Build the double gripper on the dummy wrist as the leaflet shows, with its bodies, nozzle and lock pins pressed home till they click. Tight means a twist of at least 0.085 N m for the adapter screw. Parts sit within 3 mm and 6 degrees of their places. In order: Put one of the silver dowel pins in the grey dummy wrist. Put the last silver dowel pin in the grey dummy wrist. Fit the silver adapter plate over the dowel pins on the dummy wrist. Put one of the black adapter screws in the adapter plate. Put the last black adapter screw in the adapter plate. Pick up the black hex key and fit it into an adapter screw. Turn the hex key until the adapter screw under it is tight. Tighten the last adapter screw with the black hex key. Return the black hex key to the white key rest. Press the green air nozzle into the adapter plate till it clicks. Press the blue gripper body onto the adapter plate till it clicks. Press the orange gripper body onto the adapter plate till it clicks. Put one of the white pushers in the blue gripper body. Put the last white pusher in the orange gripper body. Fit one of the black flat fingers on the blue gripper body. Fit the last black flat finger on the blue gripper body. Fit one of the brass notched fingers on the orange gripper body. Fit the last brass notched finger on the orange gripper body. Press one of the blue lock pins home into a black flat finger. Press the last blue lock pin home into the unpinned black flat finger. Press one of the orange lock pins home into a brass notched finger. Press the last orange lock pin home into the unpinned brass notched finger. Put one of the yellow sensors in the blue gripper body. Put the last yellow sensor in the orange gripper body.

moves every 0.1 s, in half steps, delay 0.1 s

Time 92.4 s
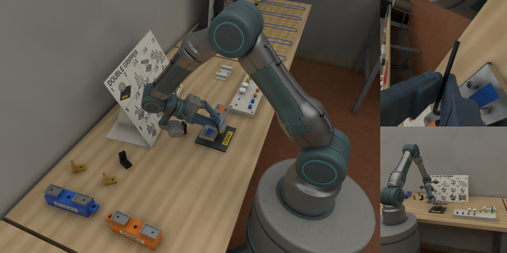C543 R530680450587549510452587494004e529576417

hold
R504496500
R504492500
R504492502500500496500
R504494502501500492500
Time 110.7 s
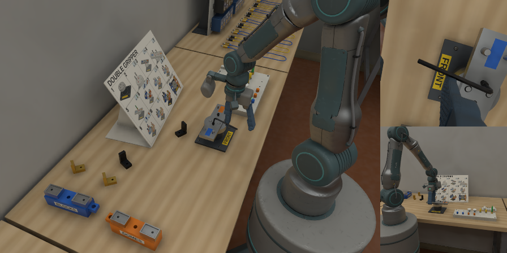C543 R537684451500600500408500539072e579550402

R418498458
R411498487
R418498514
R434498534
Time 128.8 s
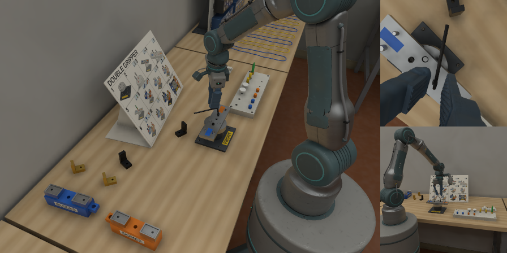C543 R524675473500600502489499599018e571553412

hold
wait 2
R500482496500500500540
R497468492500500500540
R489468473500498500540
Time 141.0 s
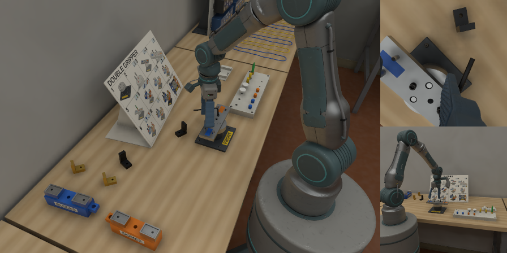C543 R518684468501600499488501599072e565556416

R500476484
R500470478498500500500
R500458476488502499500
R502448480474504497500
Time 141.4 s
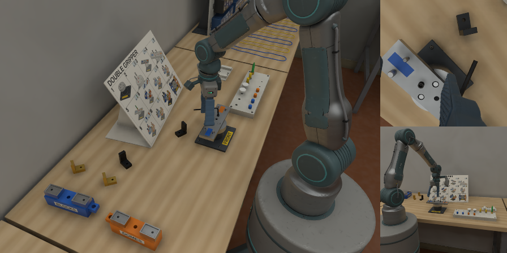C543 R518679464500600498488502599072e567554412

R504454500458506496500
R506468521446510493500
R506484539439510492500
R508494543437510490500
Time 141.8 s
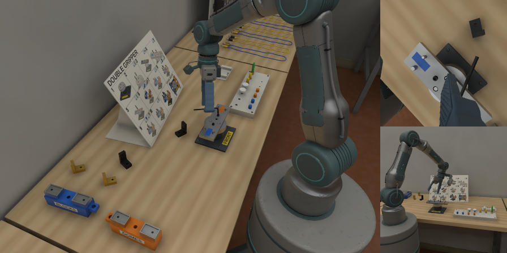C543 R518671466503595468494532594072e565557420

R510502545437510490500
R510508545437510488500
R510518543435508487500
R511528535439506488500
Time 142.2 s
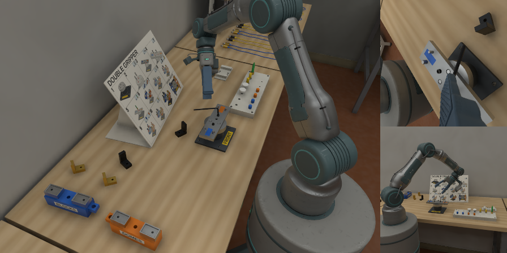C543 R519672477507566425505574567072e556583453

R509536511459504490500
R508536485479502494500
R504520478
R501508490
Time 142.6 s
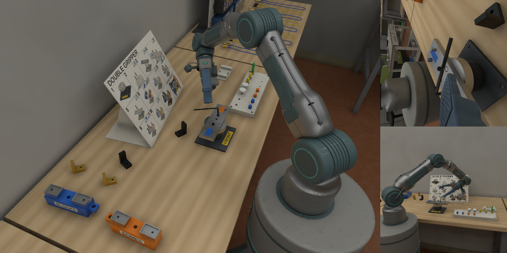C543 R521678478508549413510586550072e553595462

hold
R500500498
R500498496500500500460
R503500494500502502460
R503502492501502506460
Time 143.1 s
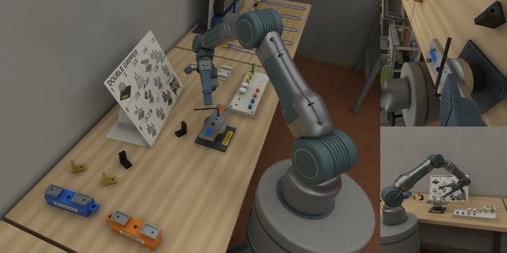C543 R521679478508549413510586550072e553596462

R503504490501502506460
R503504486501500506465
R502508480
R503510474500500502500
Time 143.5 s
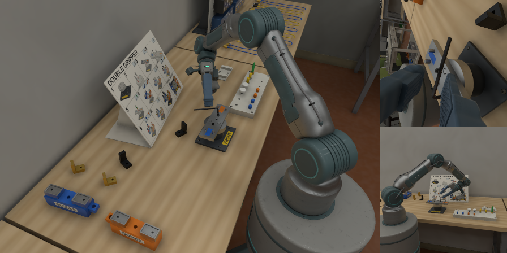C543 R521680476505550414507586550017e554595462

R501512470
R503510472
R502504476
R502498484
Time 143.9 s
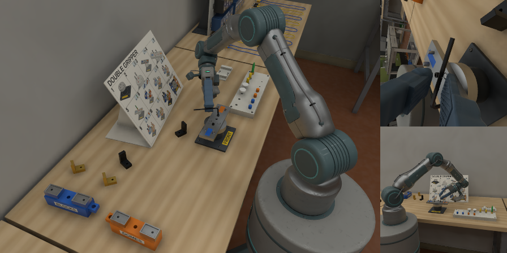C543 R521683471505550413506586550016e554593460

R499496490
hold
hold
hold
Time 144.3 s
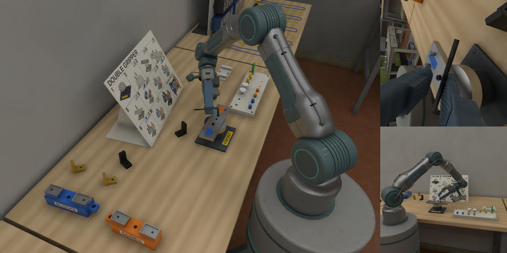C543 R521683469505550413506586550016e554591459

R502498498500500500484
hold
hold
hold
hold
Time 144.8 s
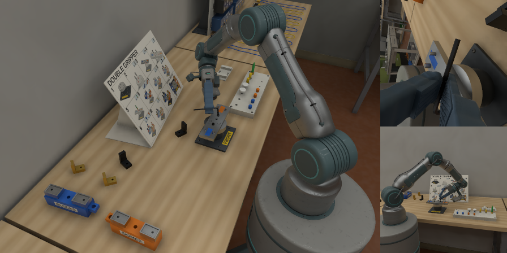C543 R522683469505550413506586550004e554592459

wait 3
R500488498
R498472502
R499448514504498504500
R501436528509496509500
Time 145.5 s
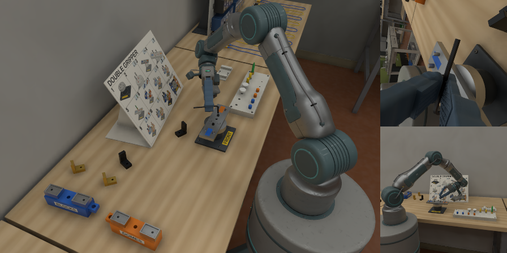C543 R521679470505550414506586550004e554591459

R510434557518494522500
R517442588527490533500
R525460611536486542500
R528478619542484544500
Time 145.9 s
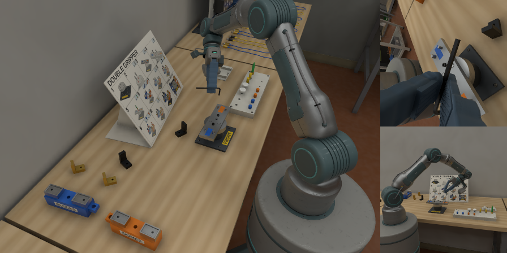C543 R524667485499563422488577562004e559585457

R530492622544482545500
R532500624546480543500
R532510626550478541500
R534516626552476539500
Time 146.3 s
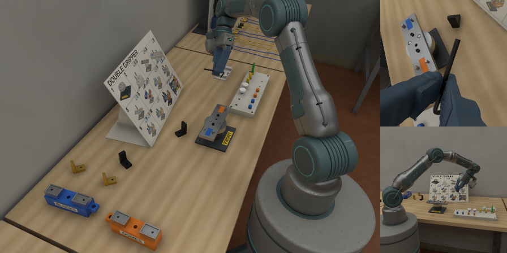C543 R530666511485581444457546578004e567585460

R534522624553474535500
R534526624553474533500
R532530624553476531500
R532534622555476530500
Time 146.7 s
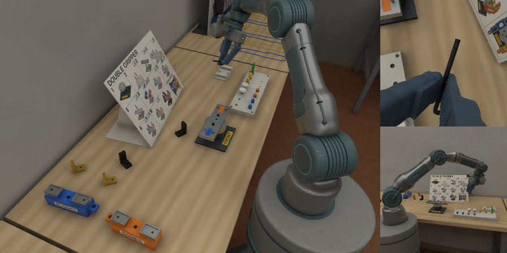C543 R536671537470591471436503577004e575589465

R532540620558476526500
R532546618556476522500
R531554614554478519500
R530562607553480517500
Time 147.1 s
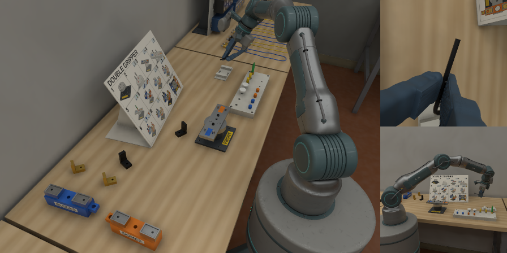C543 R543679563455590499426464557004e582596471

R527572591549482513500
R521580572539486508500
R512574543526494505500
R504560517512498503500
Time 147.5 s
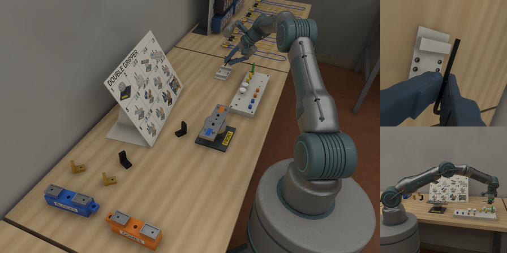C543 R547695581447583519425444534004e588608478

R502532500
hold
hold
hold
hold
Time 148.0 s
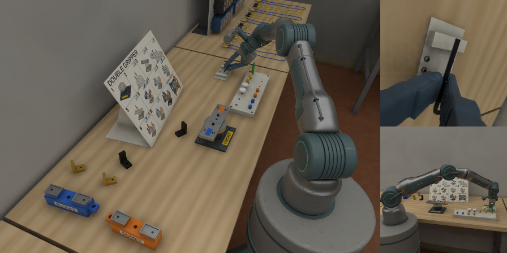C543 R548701582446581521425442532004e588613480

hold
R498498496
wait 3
R500502496
R500508496500500498500
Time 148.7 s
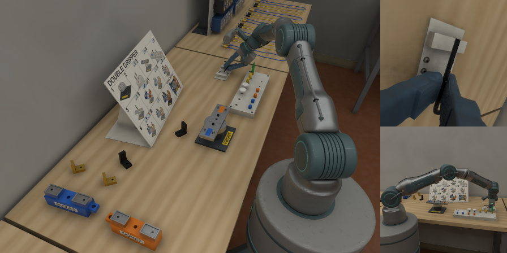C543 R547701582446581521425442532004e588613480

R500514496
R500516498
R502514498
R500508496
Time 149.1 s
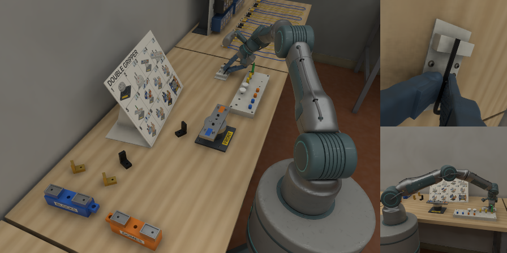C543 R547705582446582521425443532004e588615481

R500502496
R500500496
hold
hold
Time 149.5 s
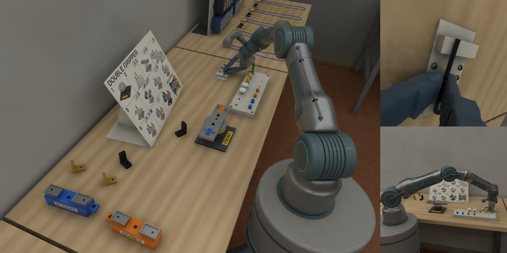C543 R548706582446582521425443532004e588616481

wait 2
R500496496500500500510
R500496496500500500504
hold
R500496498
R500496498
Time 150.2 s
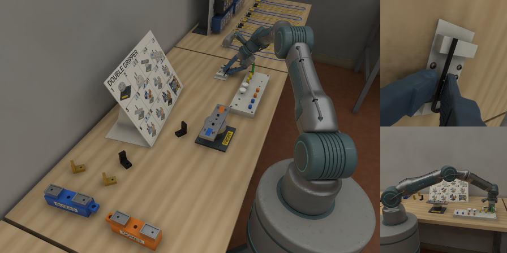C543 R548706582446582521425443532010e588616481

hold
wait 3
R500494498
hold
hold
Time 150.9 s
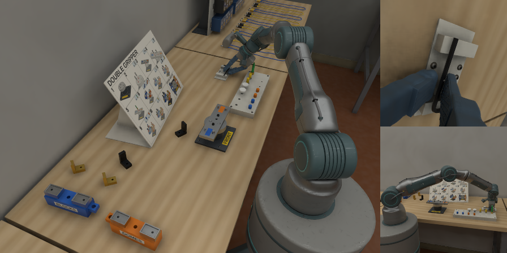C543 R547706582446582521425443532010e588616481

R500496496
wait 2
R505490494
R507482493
R511472493
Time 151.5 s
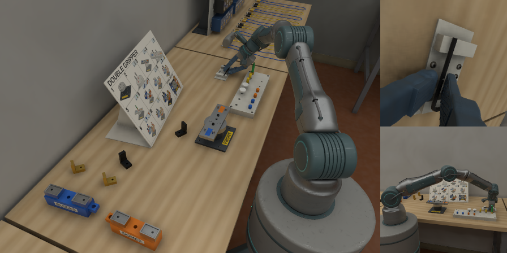C543 R548705582447582521425443532010e588615481

R515466491
R527448487
R540426482500500498500
R551408475499500494500
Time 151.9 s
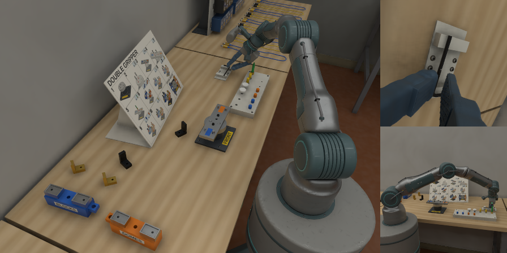C543 R552697581447582521425443532010e590610479

R559406474495500487500
R567414474490500479500
R567432476487500471500
R560458480485498464500
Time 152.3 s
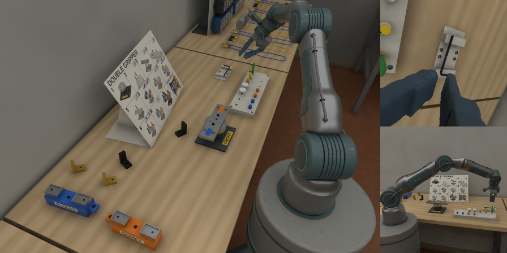C543 R565679576456588518419453535010e593597473

R550484483484498462500
R539508488482500462500
R533522491484500462500
R527532495486500462500
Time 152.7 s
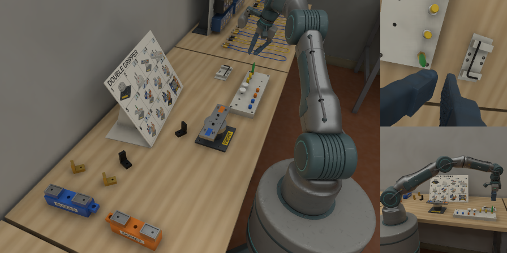C543 R575677573480598507410479538010e591599474

R519534496487498467500
R511524495492500479500
R505510494497500492500
hold
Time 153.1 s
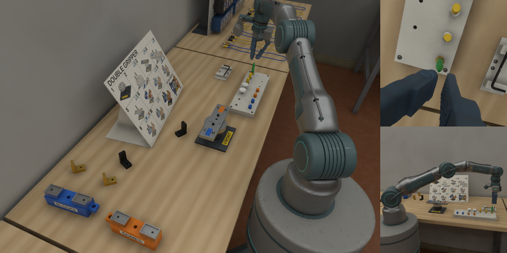C543 R579683573499600500408500539010e587609478

hold
hold
hold
R500498496
R498500496
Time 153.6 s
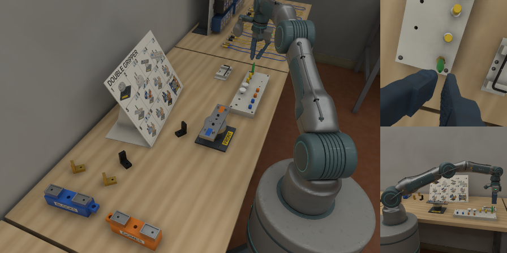C543 R579683573500600500408500539010e586609478

hold
hold
hold
R497512488500500500510
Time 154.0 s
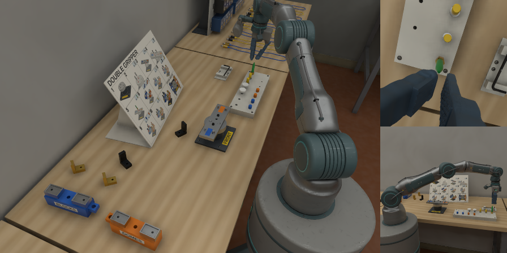C543 R578683573500600500408500539010e586610478

R496526480
R496536483
R499534492
R500538496
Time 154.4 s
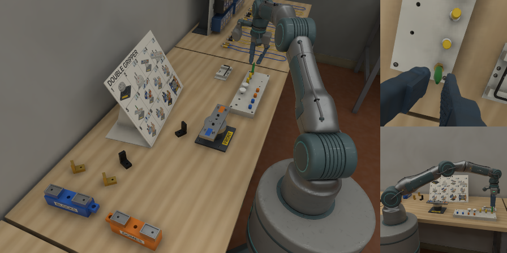C543 R578689571500600499408500539020e586608478

R500534496
R500526496
R500518496
R504514496
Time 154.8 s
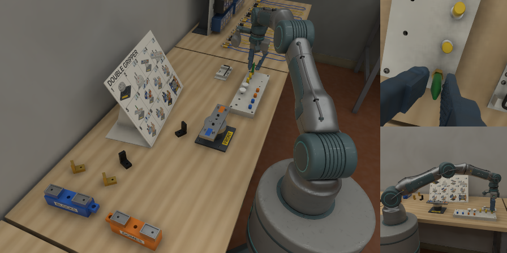C543 R577696571500600499408500539020e586610478

R507510495
hold
hold
hold
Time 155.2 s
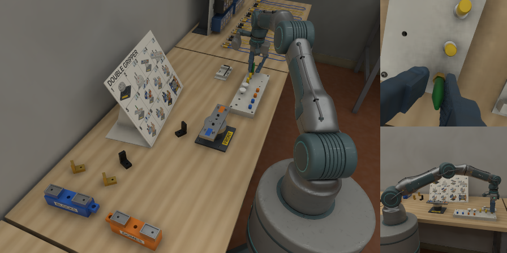C543 R578699570500600499408500539020e586610479

hold
hold
hold
R502496496
hold
